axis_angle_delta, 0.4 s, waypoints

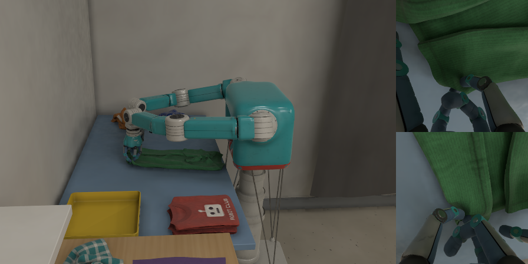R 582 -115 30, 6 1 -100, 91 42 6, 0, tips 0 -4 120, -17 0 79, 0 10 123, -98 0 106. L 575 27 29, 5 1 -100, -90 -42 -5, 2, tips 0 5 121, 99 0 106, 0 -10 124, 17 0 79. Base. Camera 343 1496 786, -4 -92 -38, -100 3 4

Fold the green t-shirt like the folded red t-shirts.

right position: 0.0 0.0 0.9; rotation: 0.62 0.51 0.59 0.1; gripper: 0.0; thumb: 0.0 0.2 -0.1; index: 0.0 0.0 0.1; middle: 0.0 -0.9 -0.5; ring: 0.0 0.0 0.0
left position: 0.1 0.0 0.9; rotation: -0.08 -0.99 0.08 0.1; gripper: 0.0; thumb: 0.0 -0.5 -0.3; index: -0.1 0.0 0.0; middle: 0.0 0.9 -0.4; ring: 0.0 0.0 0.1
base: 0.0 0.0 0.0
